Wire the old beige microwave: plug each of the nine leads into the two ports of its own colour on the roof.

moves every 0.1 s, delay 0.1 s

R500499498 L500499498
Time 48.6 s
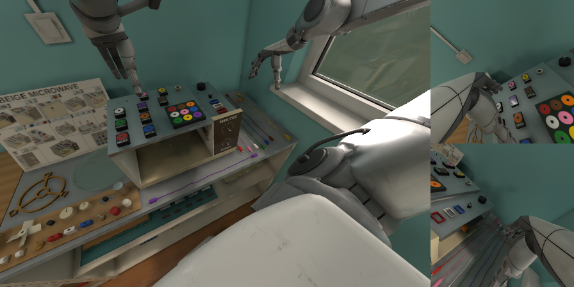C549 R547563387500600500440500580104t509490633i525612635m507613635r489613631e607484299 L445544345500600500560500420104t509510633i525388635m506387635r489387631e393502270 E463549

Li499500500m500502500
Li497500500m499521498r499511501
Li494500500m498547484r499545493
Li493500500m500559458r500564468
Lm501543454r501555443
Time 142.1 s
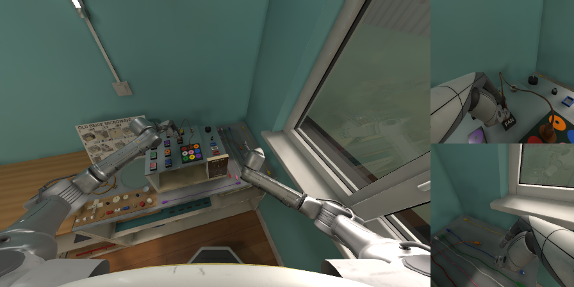C549 R550673382467582547589510545010t515532635i516570636m507547580r489544571e599628278 L448647395545589506500506400000t517461634i518440635m507452568r488454560e383608288 E500549

Lt499471488
Lt499471488
L501502499t499472488i505527487
L501500499t499472488
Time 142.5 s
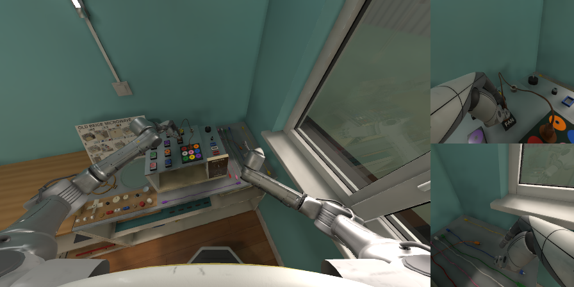C549 R550673382467582547589510545010t515532635i516570636m507547580r489544571e599628278 L448646395545589506500506400000t517461634i518440635m507452568r488454560e383608288 E500549

L501495498t499472488
L500489498t499472488
L501480499t499471488
L500474500t499472488
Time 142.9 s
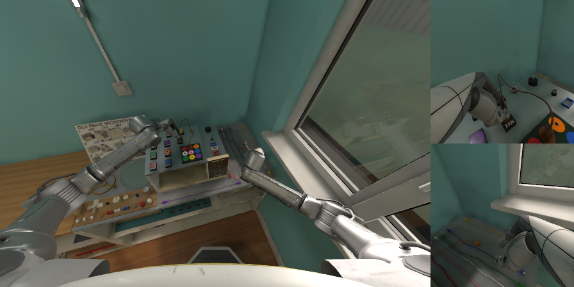C549 R550673381467582547589510545010t515532635i516570636m507547580r489544571e599628277 L448641394545589505500506400000t517461634i517440635m507452568r488454560e382606288 E500549

L500470504t498472488
L500470510t498472489e498481517
L500477512t498472488
L499485511t498472488
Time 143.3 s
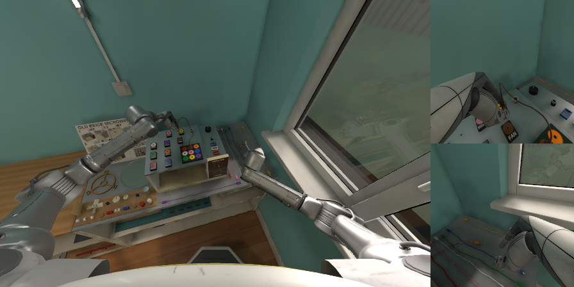C549 R550673381467582547589510545010t515532635i516570636m507547580r489544571e599628277 L448631398545589505500506400000t517462634i517440635m507452568r488454560e381600293 E500549

L500492506t498473488i505526487
Lt498472488
Lt498472488
Lt503471488
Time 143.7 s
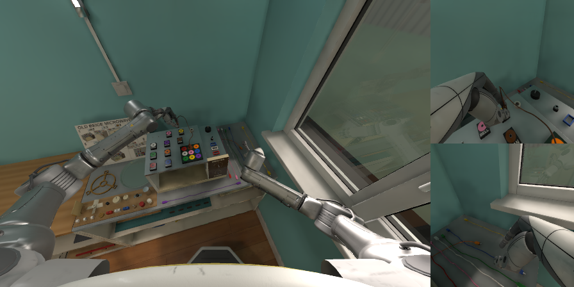C549 R550673381467582547589510545010t515532635i516570636m507547580r489544571e599628277 L448629400545589505500506400000t517461634i518440635m507452568r488454560e381598294 E500549

Lt503471488i505527487
L500499499t503471488
Lt503471488
Lt503471488
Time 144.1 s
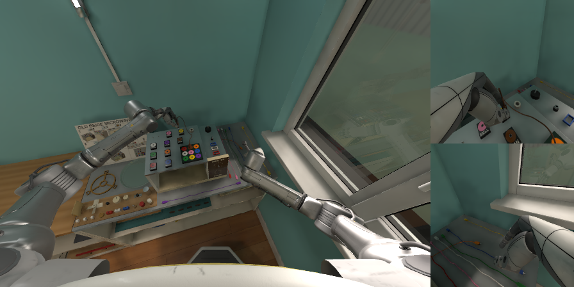C549 R550673381467582547589510545010t515532635i516570636m507547580r489544571e599628277 L447629400545589505500506400000t517461634i517440635m507452568r488454560e381598294 E500549

Lt503472488
Lt503472489i505526488
Lt503473489
Lt503473489i505525488
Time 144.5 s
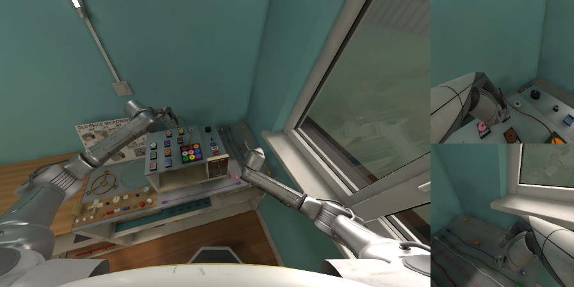C549 R550673381467582547589510545010t515532635i516570636m507547580r489544571e599628277 L447629400545589505500506400000t517461634i517439635m507452568r488454560e381598294 E500549

Lt503474489
L501499498t503475490i505524489
L501502496t503475491
L501506492t503475491
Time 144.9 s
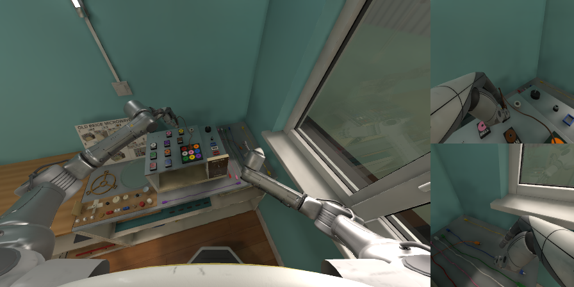C549 R550673381467582547589510545010t515532635i516570636m507547580r489544571e599628277 L447630399545589505500506400000t517461634i517440635m507452568r488454560e381599294 E500549

L501514488t503475491
L500520486500500501500t502476490i504523490
L500523489t502477491i504521491
L501525493t502479492i503520492
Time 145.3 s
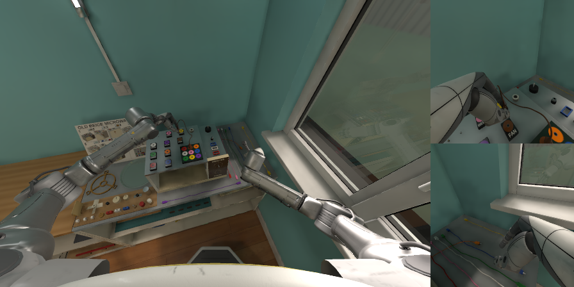C549 R550673381467582547589510545010t515532635i516570636m507547580r489544571e599628277 L448638395544590505500506400000t517461634i519439636m507452568r488454560e381603289 E500549

L501522497t502480493i502520492
L501516498t502480493
L500511498t502481493i504519492
L500509498t502482494i501518493
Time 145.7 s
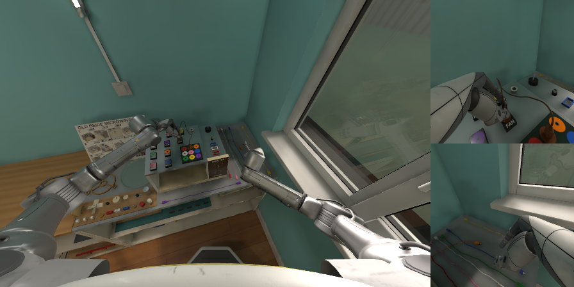C549 R550673381467582547589510545010t515532635i516570636m507547580r489544571e599628277 L448646394544590505500506400000t517461634i521439636m507452568r488454560e383607287 E500549

L500506498t502483494i499516493
L500507498t502482494i499517493
Lt502482494
Lt503480493i503519493
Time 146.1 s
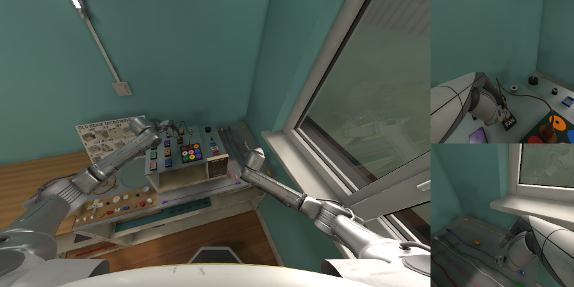C549 R550673382467582547589510545010t515532635i516570636m507547580r489544571e599628278 L447646395544589506500507400000t517461635i517439635m507452568r488454560e383607288 E500549

Lt502479492i504520492
Lt502479492
Lt502480493
Lt502480493
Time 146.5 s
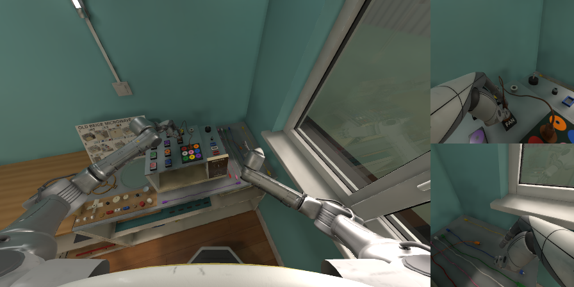C549 R550673382467582547589510545010t515532635i516570636m507547580r489544571e599628278 L447646395544589506500507400000t517461634i523439636m507452568r488454560e383607288 E500549

Lt502480492
Lt502479492
Lt502479492i498521491
L500504499t502479492i498522490
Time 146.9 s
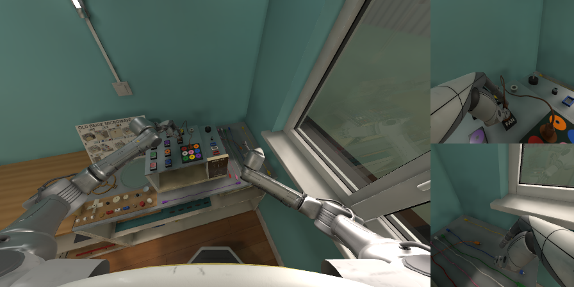C549 R550673382467582547589510545010t515532635i516570636m507547580r489544571e599628278 L447646395544589506500506400000t517460634i523439636m507452568r488454560e383607288 E500549

L500502499t503478492
L500499499t502478492
L500497500t503478492
Lt503478492
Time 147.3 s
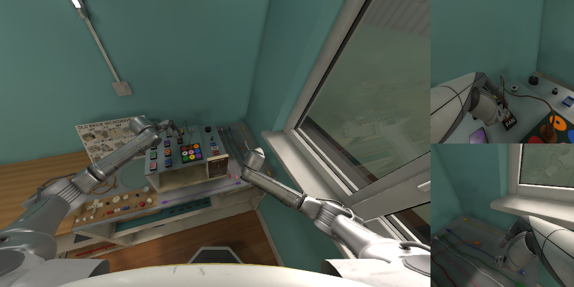C549 R550673382467582547589510545010t515532635i516570636m507547580r489544571e599628277 L447646395544590505500506400000t517461634i523439636m507452568r488454560e383607288 E500549

L501501500t503479492i498521491
L501504499t503480493i498520491
L501506498t503481493i499519492
L500507498t502481493i501519492
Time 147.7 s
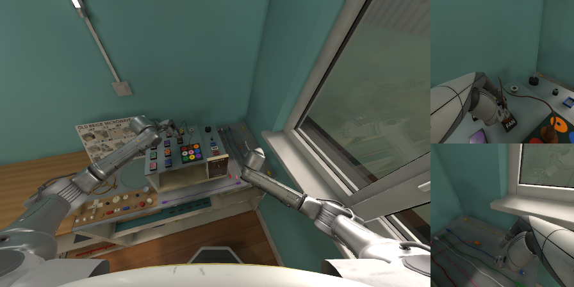C549 R550673382467582547589510545010t515532635i516570636m507547580r489544571e599628278 L448646395544589506500507400000t517461634i519439636m507452568r488454560e383607288 E500549

Lt502482494
Lt502482494i500518493
Lt502481494i502519493
Lt502481493
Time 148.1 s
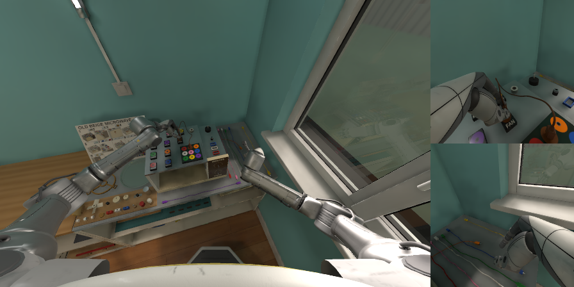C549 R550673382467582547589510545010t515532635i516570636m507547580r489544571e599628278 L447646396544589506500507400000t517461634i518439636m507452568r488454560e383607288 E500549

Lt501482494i503518493
L500505498t501483494i503517493
L500502498t500485495i502515494
L500500498t500485495
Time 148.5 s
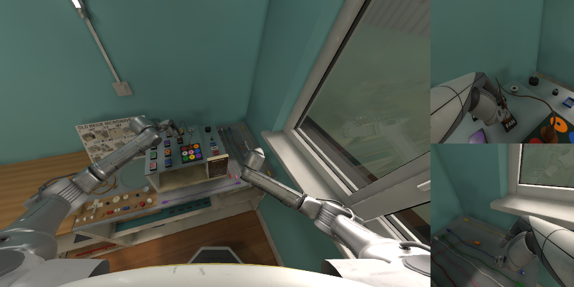C549 R550673382467582547589510545010t515532635i516570636m507547580r489544571e599628278 L447646395544589506500506400000t517462635i519439636m507452568r488454560e383607288 E500549

L500498497t500484495
L500498496t500482494i502517494
L500501495t502482494
L500504496t502482494
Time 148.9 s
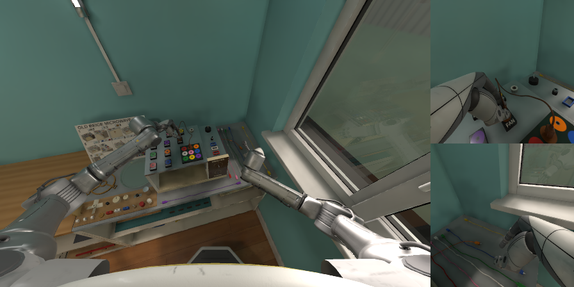C549 R550673381467582547589510545010t515532635i516570636m507547580r489544571e599628277 L447646394544590505500506400000t516462635i517439636m507452568r488454560e383607287 E500549

L500506497t502483494i503516494
L500506498t501485495i502514495
Lt501487496i502512496
L501505499t501488496i502511496
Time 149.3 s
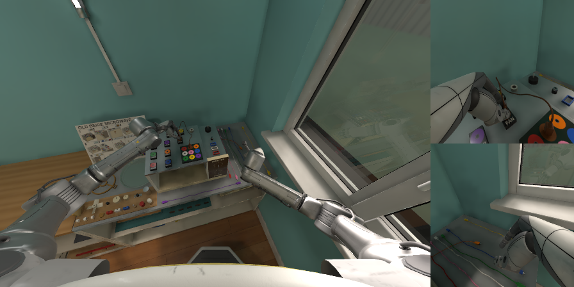C549 R550673382467582547589510545010t515532635i516570636m507547580r489544571e599628278 L447646394544589506500506400000t516462635i517439636m507452568r488454560e383608287 E500549

Lt501488496
Lt501488496
Lt502486495i502513495
Lt502482494i502517493
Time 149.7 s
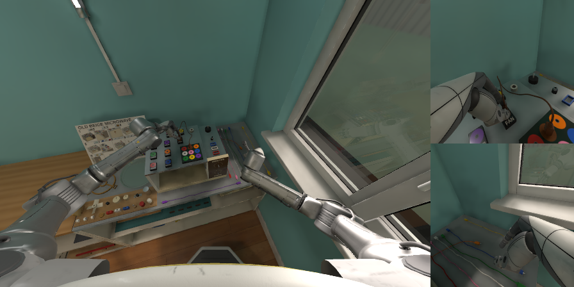C549 R550673382467582547589510545010t515532635i516570636m507547580r489544571e599628278 L447647394544590506500506400000t516462634i518439636m507452568r488454560e383608287 E500549

Lt501491498i501508498
Lt500501500i500499500
hold
Lt500501500i500499500
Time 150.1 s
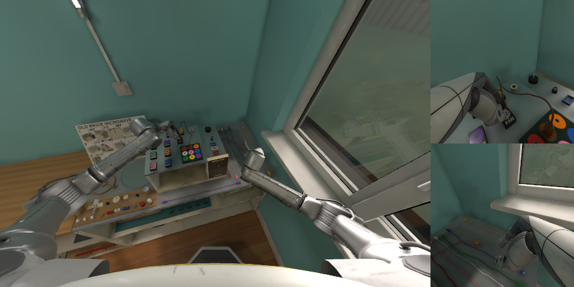C549 R550673382467582547589510545010t515532635i516570636m507547580r489544571e599628277 L447647394544590505500506400002t516463634i518437636m507452568r488454560e383608287 E500549

Lt500501500
Lt500502500i500499500
Lt499505500i499494500m500500501r500501501
Lt499508500i499490499m500501505r500502505
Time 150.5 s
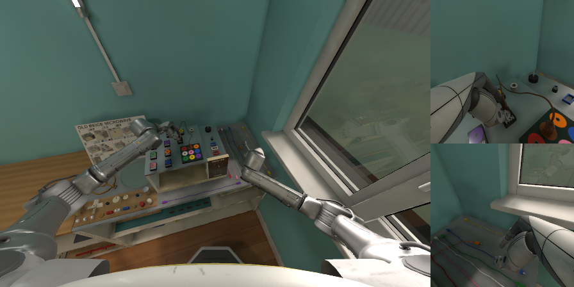C549 R550673381467582547589510545010t515532635i516570636m507547580r489544571e599628277 L448648394544590505500506400006t516465635i518436636m507452568r488454560e383608287 E500549

Lt499506500i498491499m500501504r501501506
Li499495500m500501508r501501506
Li499499500m500500505r500501506
Lm500499504r500501505
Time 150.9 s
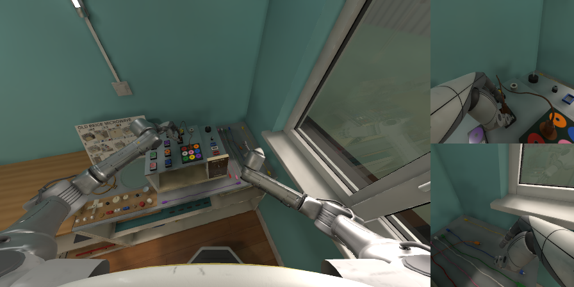C549 R550673381467582547589510545010t515532635i516570636m507547580r489544571e599628277 L448648394544590505500506400015t515471634i516427636m507453576r489456568e383608287 E500549

Lm500500502
L500497499i500501500m500500502
L500494499m500500502
L500490500m500500502
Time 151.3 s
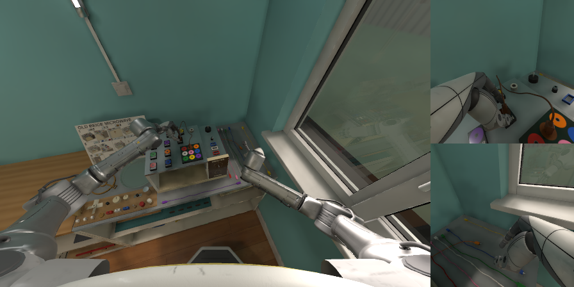C549 R550673381467582547589510545010t515532635i516570636m507547580r489544571e599628277 L447647394544590505500506400015t515471635i516427635m507453578r489456571e383608287 E500549

L500488501m500500502
L500489501
L500492500
hold
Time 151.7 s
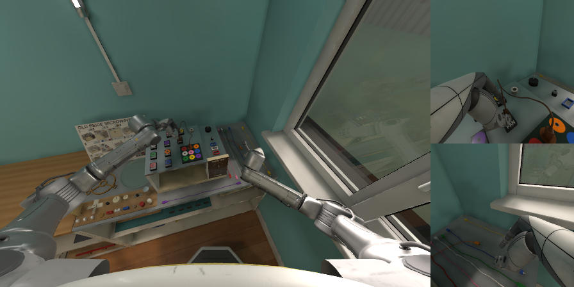C549 R550673381467582547589510545010t515532635i516570636m507547580r489544571e599628277 L447643394544590505500506400015t515471635i516428635m507453580r489456571e382606288 E500549

hold
Lt500499500
Lt501495500i500504500
Lt501494500i500505500
Li500505500
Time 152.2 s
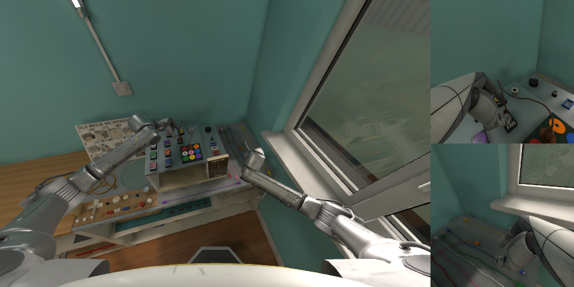C549 R550673381467582547589510545010t515532635i516570636m507547580r489544571e599628277 L447643394544590505500506400010t516468635i516430636m507453580r489456571e382606288 E500549

Lt501495500i501505500
Lt501495500i501505500
Lt501495500i501505500
Lt501495500i500505500
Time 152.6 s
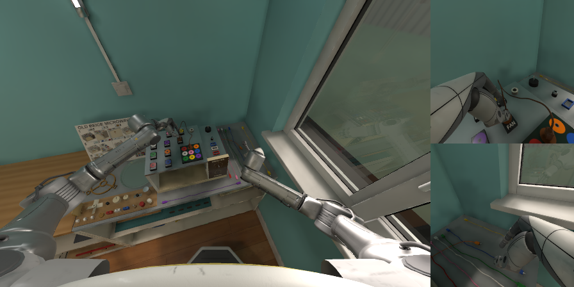C549 R550673381467582547589510545010t515532635i516570636m507547580r489544571e599628277 L447643394544590505500506400001t516462635i517436636m507453580r489456571e382606288 E500549

Lt501492497i501508497m500500499
Lt502481493i503519493m500500497r500500497
Lt503474489i505525488m500500496
Lt502476490i504523489r500500497
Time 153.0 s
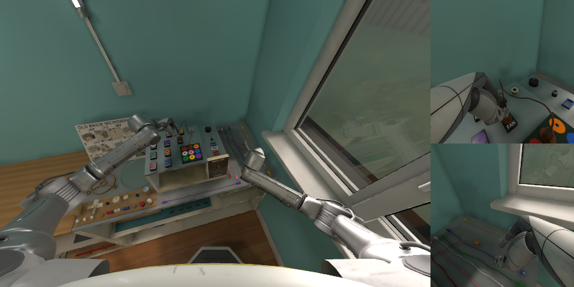C549 R550673381467582547589510545010t515532635i516570636m507547580r489544571e599628277 L447643394544590505500506400000t517457634i518442635m507453577r489456568e382606288 E500549

Lt503474488i505525487m500500497r500500497
Lt503476489i505523489m500500497r500500497
Lt502481492i503519492m500500497r500500497
L500503498t501489496i502511496m500500497r500499497
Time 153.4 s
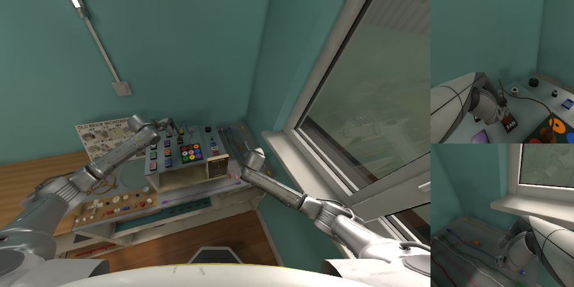C549 R550673381467582547589510545010t515532635i516570636m507547580r489544571e599628277 L447643394544590505500506400000t517457633i518441635m507453574r489456565e382606288 E500549

L499509497t500493498i501507498m500500497r500499497
L499515496t500493498m500500497r500499497
L498521495t500492497i501508497m500500497
L498521496t500492498i501510497m500499497r500499498
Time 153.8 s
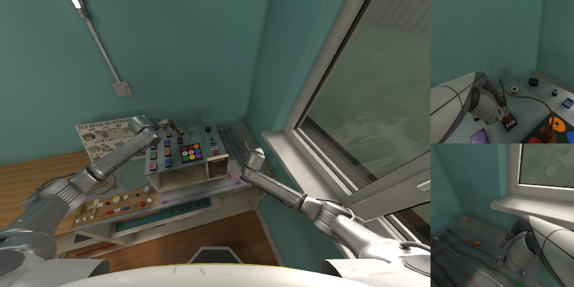C548 R550673382467582547589510545010t515532635i516570636m507547580r489544571e599628278 L447645395544589507500507400000t518456633i518440635m507453570r489455562e382607288 E500549

L499519497t501491497i502511496
L502512499t501487495i503515494r500498499
L503505501t501484493i503518492
L504502501t501485494i502517493
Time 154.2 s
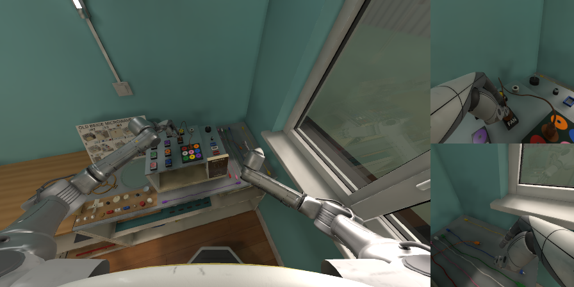C548 R550673382467582547589510545010t515532635i516570636m507547580r489544571e599628279 L446645395544589506500507400000t517457633i518441635m507452568r489453560e383607288 E500549

Lt502482493i503518492
Lt502477491i504522490
Lt502476490i504523489
Lt502476490i504522490
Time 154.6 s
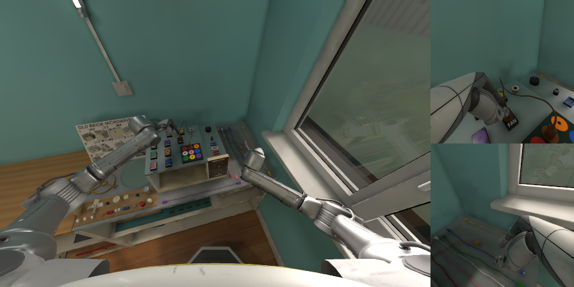C549 R550673382467582547589510545010t515532635i516570636m507547580r489544571e599628278 L447645395544590506500506400000t517457633i519442635m507452568r489453560e383607288 E500549

L503503499t502481492i503518492m500500501r500501501
L503502499t500497498i500502498m500499504r500502505
L503501499t498514500i498486500m499501511r500502507
L503500499t497519501i496481501r500502510
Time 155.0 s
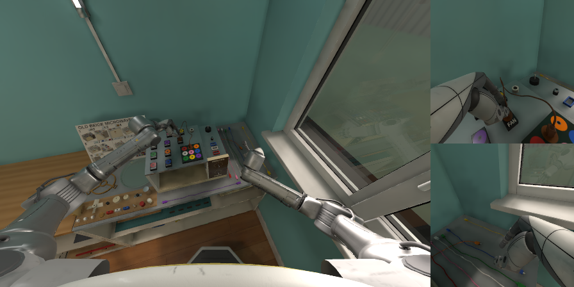C549 R550673382467582547589510545010t515532635i516570636m507547580r489544571e599628278 L447645395544590505500506400000t517459633i519440634m507452572r489455565e383607288 E500549

L502499499t497521501i497480501m500502506
Lt498511501i498491501m500500502r500501504
L500496498t499503500m500500502
L500495498t500499500i500501500e498495504
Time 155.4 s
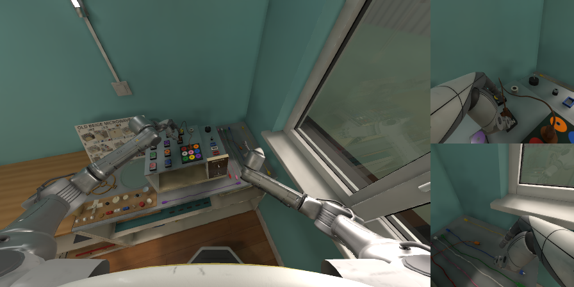C549 R550673381467582547589510545010t515532635i516570636m507547580r489544571e599628277 L447645394544590505500506400024t514478634i516422636m507453579r489456571e383607287 E500549

L501489499t500498500m500500501
L501480499
L499472499i500501500
L495468497
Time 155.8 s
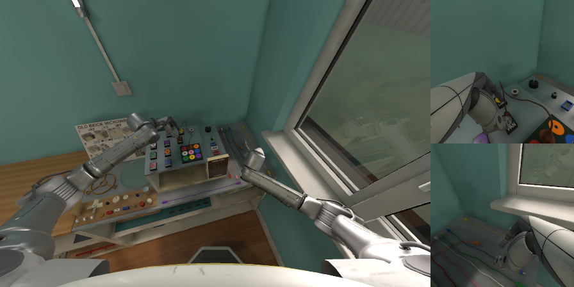C549 R550673381467582547589510545010t515532635i516570636m507547580r489544571e599628277 L447637394544590505500506400022t514476634i516422635m507453580r489456571e380603289 E500549

L487468493499500499500
L477469489498500499500
L468469486498501498500
L463470484497501498500
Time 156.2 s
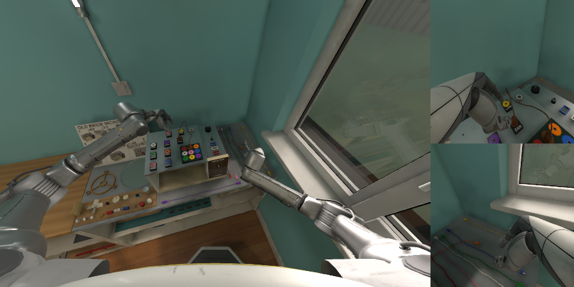C549 R550673381467582547589510545010t515532635i516570636m507547580r489544571e599628277 L438624391545589504500504400022t514476634i516423636m507453580r489456571e371594286 E500549

L461471484497500498500
L462472485497500498500
L470476487
L480483491499500499500
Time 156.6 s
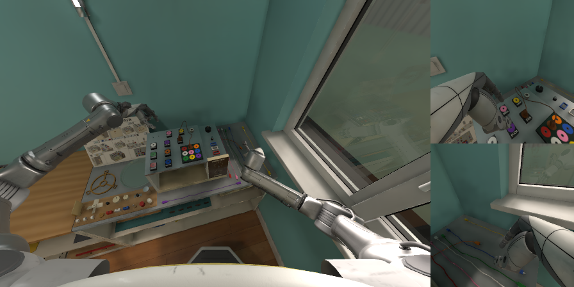C549 R551673381467582547589510545010t515532635i516570636m507547580r489544571e600628277 L423613385548588501500501400022t514476634i516423636m507453580r489457571e361583279 E500549

L490491494499500499500
hold
L500499499
L501499499
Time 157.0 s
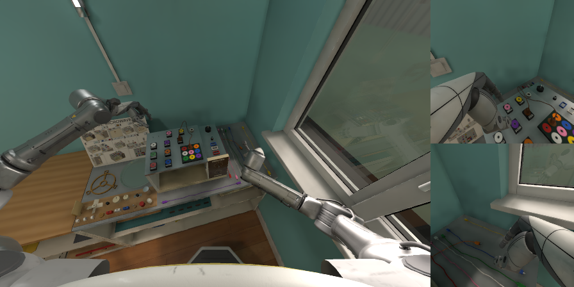C549 R551673381467582547589510545010t515532635i516570636m507547580r489544571e599628277 L420611384549587500500500400022t514476634i516423636m507453580r489457571e359581277 E500549

hold
hold
R501499499 L501498499
Re499504503 Le500500504
Re500508504 Le500503505
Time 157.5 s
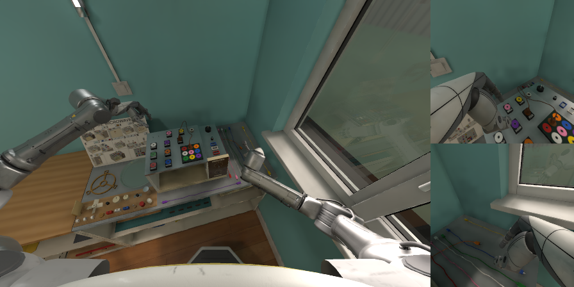C549 R551672382467582547589510545010t515532635i516570636m507547580r489544571e599628277 L420610384549587500500500400022t514476634i516423636m507453580r489457571e359580277 E500549

R501498499e501510504 Le500506505
Re502510505 Le500507505
Re502511505 Le500508505
Re501513506 Le500509506
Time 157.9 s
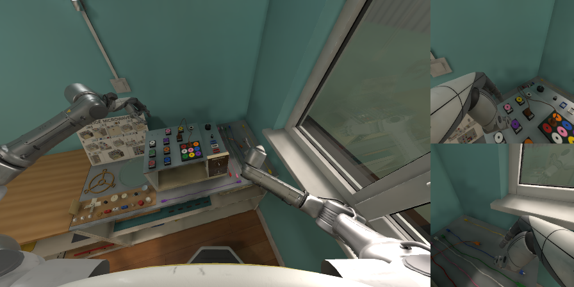C549 R551666381467582547589510545010t515532635i516570636m507547580r489544571e601626278 L420604384549587500500500400022t514476634i516423636m507453580r489456571e358577278 E500549

Re501515506 Le500510506
Re502516507 Le500511506
Re502516507 Le500511506
Re501516507 Le500511506
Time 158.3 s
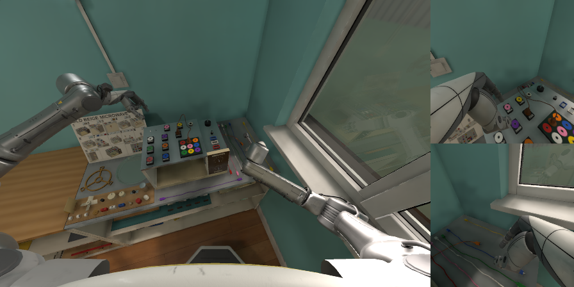C549 R551658381467582547589510544010t515532635i516570636m507547580r489544571e602625280 L420596384548587500500500400022t514476634i516423636m507453580r489457571e358572279 E500549

Re501516507 Le501511507
Re501516508 Le501511507
Re501516508 Le501511507
Re500516508 Le501512507
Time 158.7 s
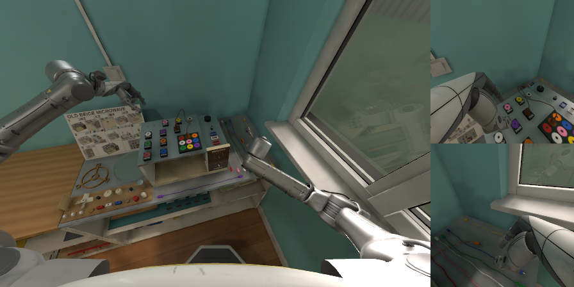C549 R551649382467582547589510545010t515532635i516570636m507547580r489544571e603623283 L420587384548587500500500400022t514476634i516423636m507453580r489457571e357567280 E500549

Re500515509 Le502512507
Re500515509 Le502511507
Re500514508 Le502510507
R501500499e500512507 Le502509506
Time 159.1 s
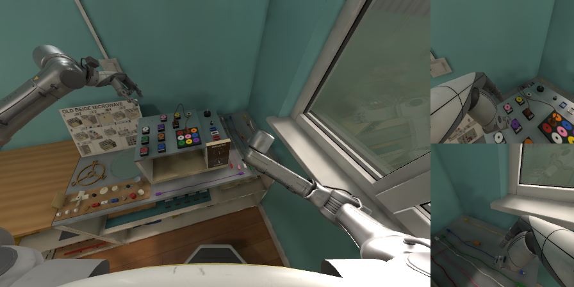C549 R551640381467582547589510545010t515532635i516570636m507547580r489544571e604620285 L420578384549587500500500400022t514476634i516423636m507453580r489456571e357563282 E500549

Re499509506 Le502508506
Re499507505 Le502507505
Re499505505 Le502506505
R501500499 L501500498
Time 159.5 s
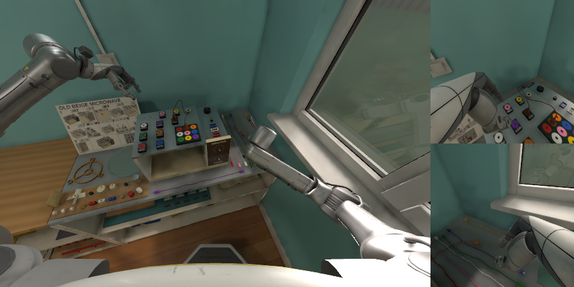C549 R550635382467582547589510545010t515532635i516570636m507547580r489544571e604619287 L420573384549587500500500400022t514476634i516423636m507453580r489457571e357561283 E500549

hold
hold
hold
R502504507500500499500
R503508517
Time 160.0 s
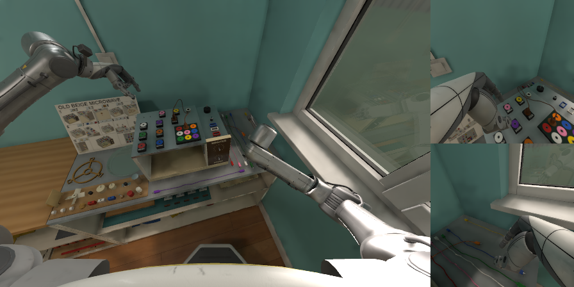C549 R550635382467582547589510545010t515532635i516570636m507547580r489544571e603619288 L420573384549587500500500400022t514476634i516423636m507453580r489457571e357561283 E500549

R504514530499500498500
R504519541499499496500e487491523
R505522548500499496500e484488527
R506522550500499496500e480487528
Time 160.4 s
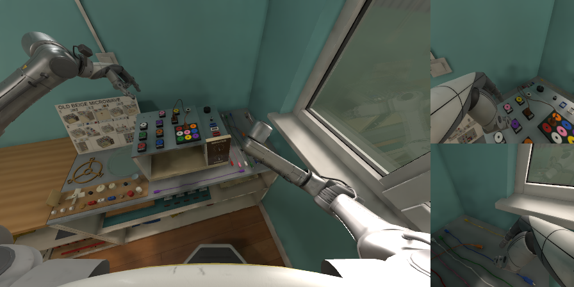C549 R552642396471584546589506545010t515532635i516570636m507547580r489544571e598615296 L420573384548587500500500400022t514476634i516423636m507453580r489457571e357561283 E500549

R506524547500499496500e476488527
R506527543500499496500e473489525
R505532532500500497500e473494518
R505536520500500497500e476499511 L501499499
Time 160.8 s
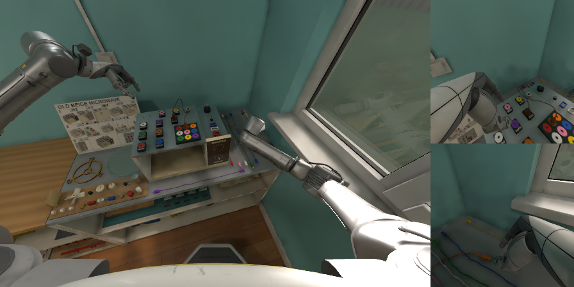C549 R554653416475586544589502546010t515532635i516570636m507547580r489544571e588611306 L420572383548587500500500400022t514476634i516423636m507453580r489457571e357561283 E500549

R504532510e481502505
R503522504
R502511500
hold
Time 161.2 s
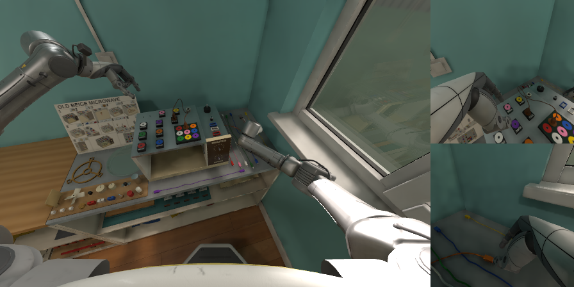C549 R556666420477587544589500546010t515532635i516570636m507547580r489544571e583612306 L420572383549587500500500400022t514476634i516423636m507453580r489457571e357561283 E500549

hold
hold
R499502501
R498504503
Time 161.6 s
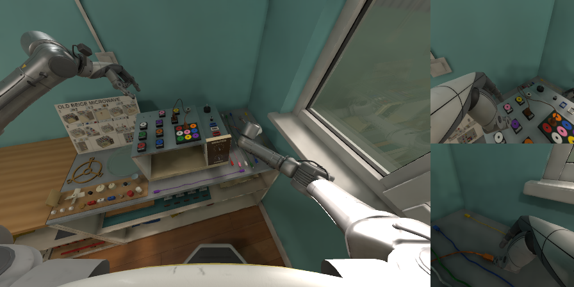C549 R555666421477587544589500546010t515532635i516570636m507547580r489544571e583612307 L420572383549587500500500400022t514476634i516423636m507453580r489457571e357561283 E500549

R496508506500501500500
R495512508
R494513507
R497511505
